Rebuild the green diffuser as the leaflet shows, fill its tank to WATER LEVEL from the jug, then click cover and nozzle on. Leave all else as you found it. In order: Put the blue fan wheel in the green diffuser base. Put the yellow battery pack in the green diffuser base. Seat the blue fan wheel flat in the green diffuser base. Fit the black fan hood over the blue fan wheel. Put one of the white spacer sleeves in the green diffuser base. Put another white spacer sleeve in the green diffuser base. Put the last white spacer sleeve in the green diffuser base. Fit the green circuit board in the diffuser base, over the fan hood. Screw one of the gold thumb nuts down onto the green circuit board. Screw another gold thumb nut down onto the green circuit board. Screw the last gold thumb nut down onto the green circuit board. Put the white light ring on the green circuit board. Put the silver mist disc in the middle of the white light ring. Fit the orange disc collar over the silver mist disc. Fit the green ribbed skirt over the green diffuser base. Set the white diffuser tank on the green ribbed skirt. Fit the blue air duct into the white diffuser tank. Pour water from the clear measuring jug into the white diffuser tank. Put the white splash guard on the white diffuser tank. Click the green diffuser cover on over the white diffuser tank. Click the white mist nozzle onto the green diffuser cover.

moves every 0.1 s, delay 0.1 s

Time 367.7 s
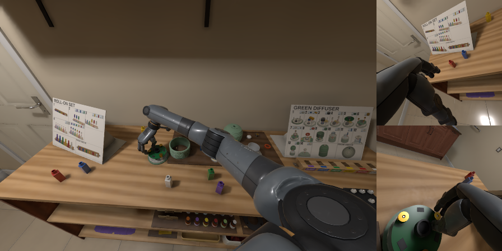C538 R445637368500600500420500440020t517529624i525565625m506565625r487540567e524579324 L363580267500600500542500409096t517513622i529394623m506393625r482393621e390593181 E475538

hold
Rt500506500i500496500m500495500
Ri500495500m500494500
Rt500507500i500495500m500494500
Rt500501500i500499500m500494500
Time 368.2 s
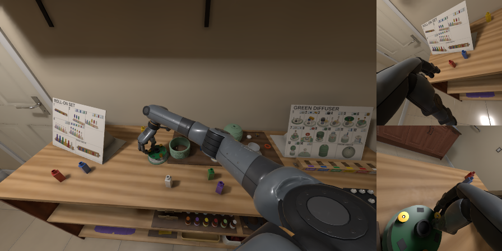C538 R445637368500600500420500440012t517533624i525562625m506560625r487540567e524579324 L363580267500600500542500409096t517513622i529394623m506393625r482393621e390593181 E475538

Rt500501499m500494499
Rt500506498i500497499m500498499
Rt501511497i500495499m500498498r500500498
Rt501514496i499494498m500497497r500500497
R500500501500506500500m500496498
R500500500500522500500t501512497m500495498r500500497
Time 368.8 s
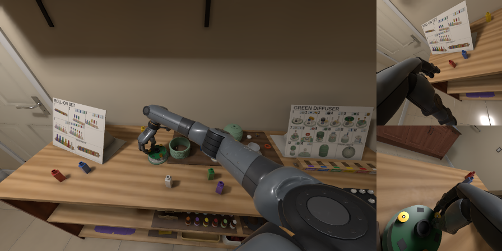C538 R445637368500600500419500441009t517534624i525561625m506558624r487541565e526580324 L363580267500600500542500409096t517513622i529394623m506393625r482393621e390593181 E475538

R500500499500536500500i499494498r500500497
R501501497500544500500t502512497r500500497e546527494
R501501498500548500500t503514496i499493498m500494497r500500497e536529488
R500501498501550500500t503515495i499492498m500493497r500500497
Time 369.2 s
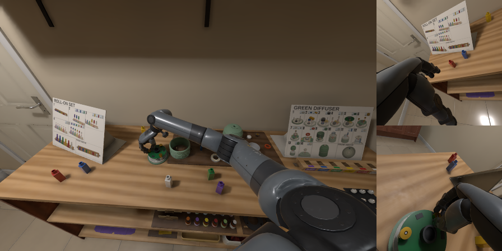C538 R445637368501600500400501494009t515535624i525561625m506559625r487541561e543590321 L363580267500600500542500409096t517513622i529394623m506393625r482393621e389593181 E475538

R500501498501551500500
R500501497501551500500r500501498
R499501498501553500500t503514496r500501498
R499501499501556500500
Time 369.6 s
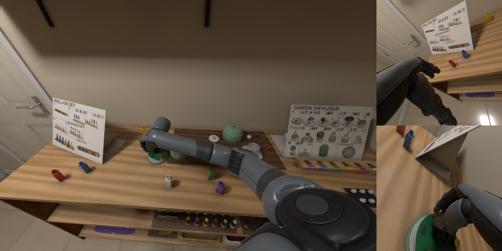C538 R445637368500600500424500565008t516535624i525562625m506559625r487541558e545600315 L363580267500600500542500409096t517513622i529394623m506393625r482393621e389593181 E475538

R499501499501557499500
R500501499500557499500r500501499
R500501499500556499500e452494492
R501501499501550498500
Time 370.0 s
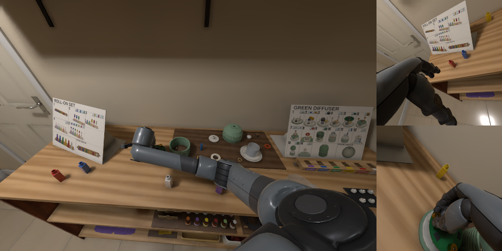C538 R445637368499600499489501599008t516535624i525561625m506558625r487542557e532604310 L363580267500600500542500409096t517513622i529394623m506393625r482393621e390593181 E475538

R501500499501528498500e473490497
hold
hold
hold
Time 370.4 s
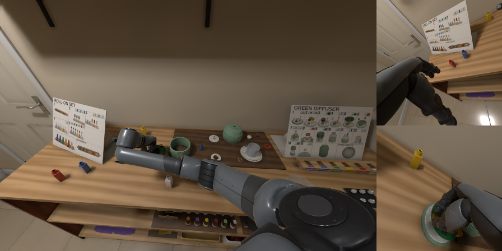C538 R445637367500600500534500594008t517535624i525562625m506558625r486542556e521600309 L363581267500600500542500409096t517513622i529394623m506393625r482393621e390593181 E475538

hold
hold
R501500500500501500500t502509497i499494498m500496498
Rt500502500i500499500m500499500
